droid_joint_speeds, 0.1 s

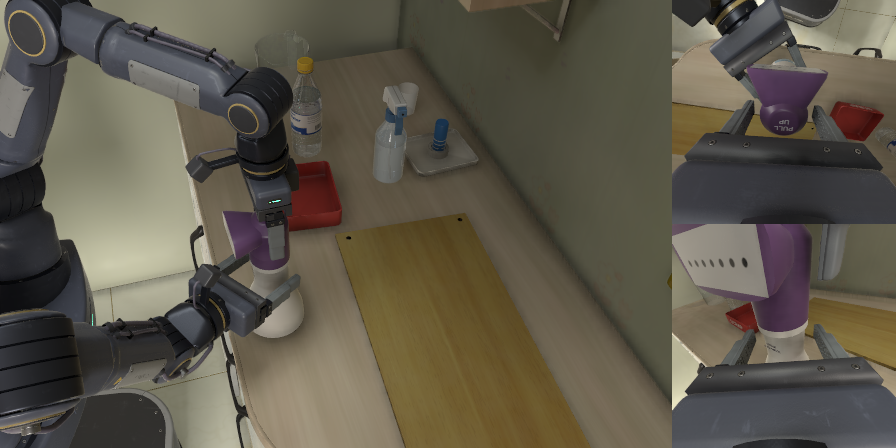R joints 11 38 23 129 -33 -46 -19, 490 8 120, 68 71 -17, 72 -69 0, 84. L joints -37 38 -8 68 -12 85 43, 493 10 207, 0 0 -100, -19 98 0, 84. Torso joints 396. Base. Camera 490 -688 918, 10 70 -71, 99 -13 2

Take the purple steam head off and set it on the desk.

[-0.04, 0.05, 0.00, -0.07, 0.04, 0.02, -0.02, 0.24, 0.02, 0.01, 0.00, 0.11, 0.00, -0.12, 0.01, 0.24, 0.000, 0.000, 0.000, 0.00]
